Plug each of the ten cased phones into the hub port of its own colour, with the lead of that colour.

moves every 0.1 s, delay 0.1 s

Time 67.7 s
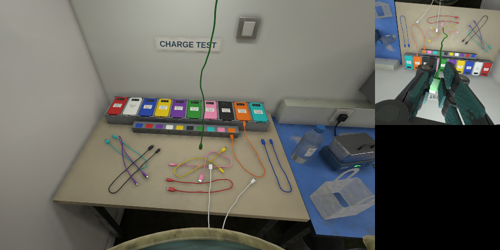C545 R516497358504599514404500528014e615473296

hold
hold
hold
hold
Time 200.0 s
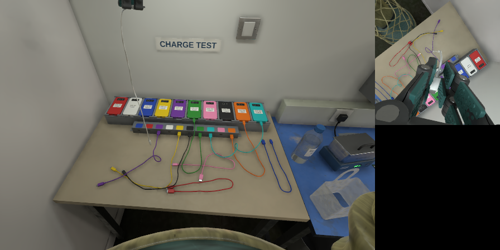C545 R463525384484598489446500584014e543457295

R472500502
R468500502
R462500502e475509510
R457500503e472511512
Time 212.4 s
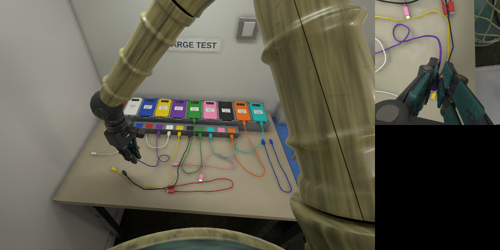C545 R455635350508599494440500420011e532489340

R540493531500539500500
R535499536500538499500
R530503540500536499500
R525509543501532500500e510506507
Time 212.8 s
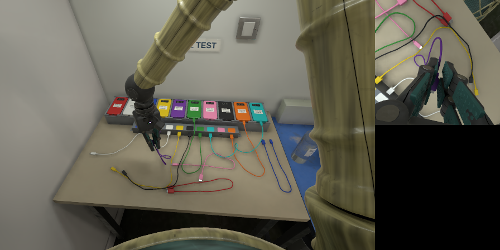C545 R470633362504599490408499460011e541486338

R521513545501528500500e506511511
R517516546501521499500e502517515
R514518546501514499500
R513520545501507500500
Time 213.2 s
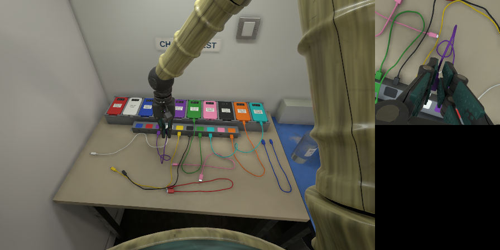C545 R479638382500599489400500502011e545491343

R512520545
R511520543
R509520538
R505518528e502523515
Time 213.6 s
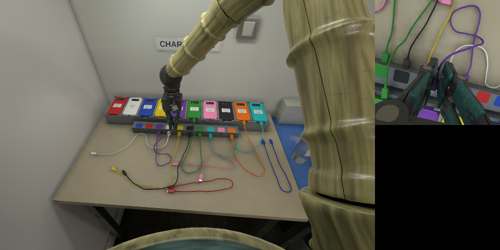C545 R486648403499599489400500509011e547505354

R502514519e501517511
R501507511e499510506
R500501506e500504502
R499500502
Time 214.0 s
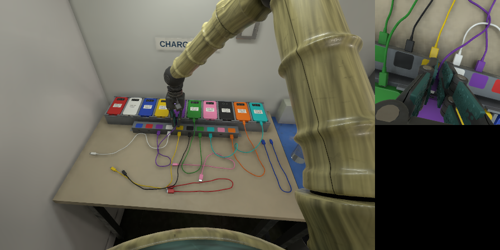C545 R487653411499599489400500508011e548510357

hold
R500500500
hold
hold
R499500501
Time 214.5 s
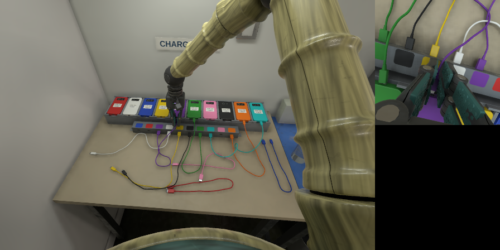C545 R487653412499599490400500508011e548511358

R498500502
R499500502
R500500502
R500500503
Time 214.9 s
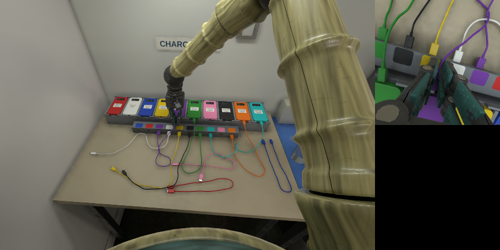C545 R487653413499599489400500508011e548511358

R500500504
R500500505
R500500505
R500500504
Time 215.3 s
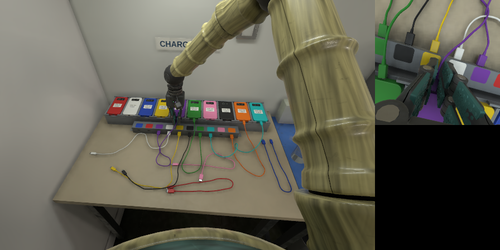C545 R487653414499599489400500508011e548512359

hold
R500500502
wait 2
R500500503
R500499504
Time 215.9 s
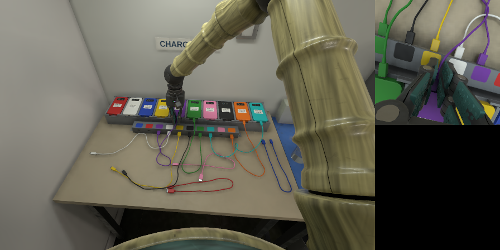C545 R487653415499599489400500508011e548513359

R500499505
hold
R500500504
R500500502502500500515
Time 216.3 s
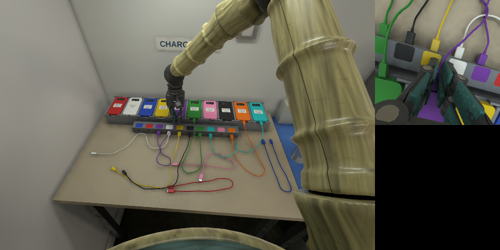C545 R487653415499599488400500508011e548513359

R500499501
hold
hold
hold
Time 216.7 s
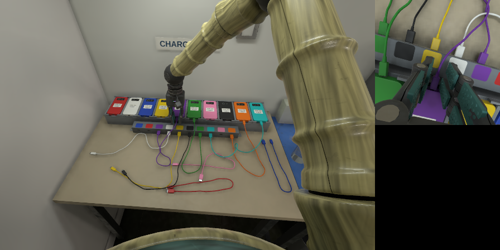C545 R487653415499599490400500508024e547512358

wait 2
R500498499
R500490499
R501481497500499500500
R506475485500495500500
R511476472499488500534e520476486
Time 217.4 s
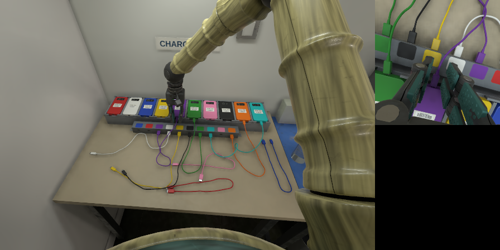C545 R487649414499599490400500508026e548509357

R515487464499474500500e525483490
R517500462499461500500e525492494
R516507464499455499500e523498497
R513506468499453499500
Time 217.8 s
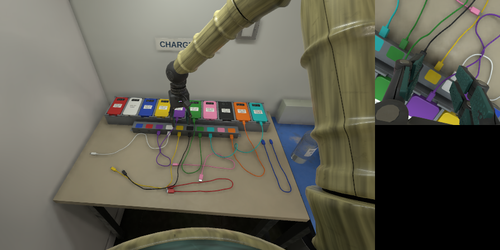C545 R493643400503599490404500471060e558502352

R512506470499453500500
R512505471499454500500e519501499
R512505473499454499500e519501499
R512505474499454499500e518501499
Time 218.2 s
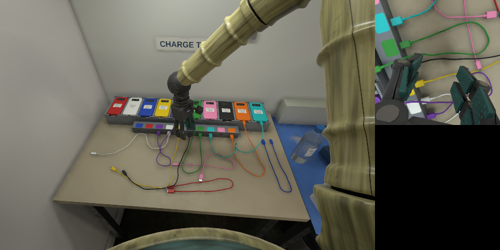C545 R499646387509599495447500415060e566501351

R511505473499454500500e518501498
R511504473499454500500e517500497
R511504473500454499500e517500497
R511505473500454499500e517501497
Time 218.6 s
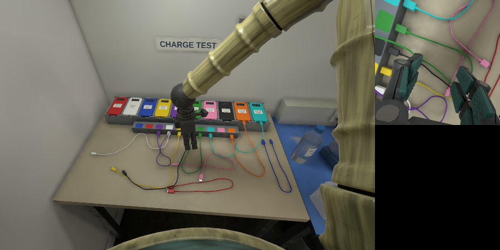C545 R505648374511599503523500403060e576502350

R512507471499454500500e517501496
R513508469499454500500e516501496
R514510466500455500500e514502497
R514512466500458500500e512502498
